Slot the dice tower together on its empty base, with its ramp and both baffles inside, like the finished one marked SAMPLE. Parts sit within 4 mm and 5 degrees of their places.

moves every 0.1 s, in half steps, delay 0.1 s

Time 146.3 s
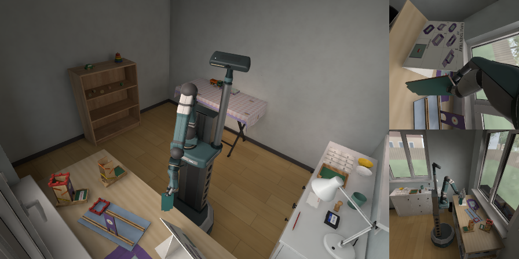C534 R481746451461591489523499403001t514536624i520551626m504553625e503624532

B490501437
R499498503 B489501430
B488501425
B487501421
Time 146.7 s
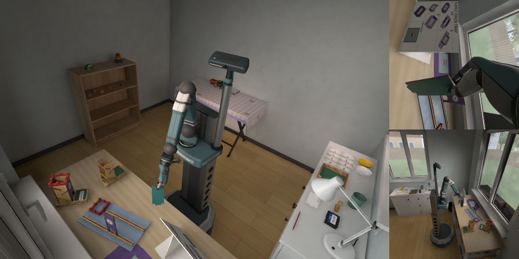C534 R464746463460591497505499400001t514536624i520551626m504553625e501624539

B487501418
B487501417
R498500501 B487501418
B487501421
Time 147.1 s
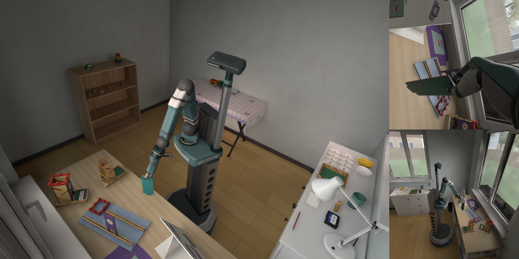C534 R446746482460591506481499402001t514536624i520551626m504553625e500624548

B488501426
B489501431
R500500500 B490501438
B492501447
